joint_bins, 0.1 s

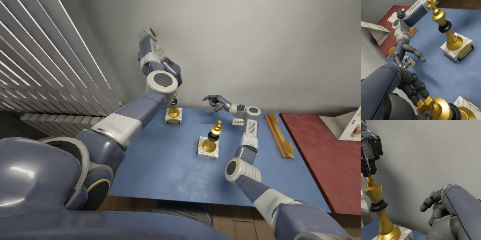R joints -10 41 26 49 64 -77 -38, 611 5 959, -17 85 -50, 84 39 38, 39, tips 15 9 124, 15 84 125, 7 43 74, -10 40 66, -21 39 60. L joints -6 88 73 35 -41 -116 -114, 606 203 1061, 0 0 -100, 12 99 0, 17, tips 16 -30 123, 24 -65 125, 4 -60 123, -10 -41 58, -22 -42 52. Torso joints 622. Base. Head 16 54. Camera 106 20 1475, 57 16 -81, 27 -96 0

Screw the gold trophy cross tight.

128 128 128 128 128 128 128 104 128 128 128 128 128 128 128 128 128 128 128 128 128 128 128 124 128 129 137 128 129 134 58 128 128 128 128 128 128 129 128 129 128 127 130 127 126 128 128 128 128 128 128 128
